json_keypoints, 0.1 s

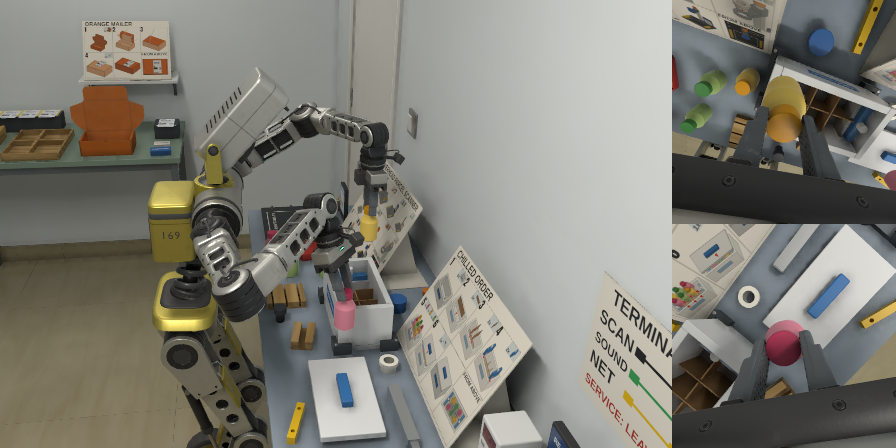R 348 -343 236, 27 -20 -94, -58 -82 1, 31. L 459 -14 292, -1 0 -100, 17 -99 0, 31. Base. Camera 154 -1594 1019, 12 89 -44, 99 -12 3
{"right": {"points": [316.0, -319.7, 348.8, 363.1, -322.8, 235.6, 333.8, -364.2, 235.9]}, "left": {"points": [459.9, -13.9, 412.2, 463.5, -38.9, 292.2, 454.8, 11.0, 292.2]}, "base": [0.0, 0.0, 0.000]}

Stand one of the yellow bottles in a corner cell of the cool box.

{"right": {"points": [310.8, -320.8, 350.3, 350.0, -336.3, 237.5, 338.5, -352.6, 237.5]}, "left": {"points": [454.8, -16.3, 415.3, 456.4, -26.0, 295.3, 453.0, -6.3, 295.4]}, "base": [-39.8, 1.6, -0.069]}
